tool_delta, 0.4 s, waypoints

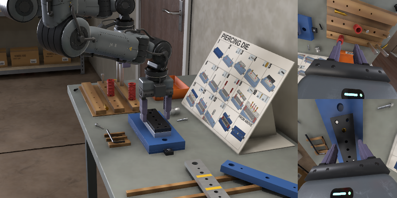R 27 540 1279, 0 100 1, 95 0 30, 64. L -82 451 1559, 0 100 0, -34 0 94, 40. Base. Camera 605, 0 35 94, 100 -1 0

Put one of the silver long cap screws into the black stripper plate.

R442495462501500444461 L536443525500500438497 B500500500
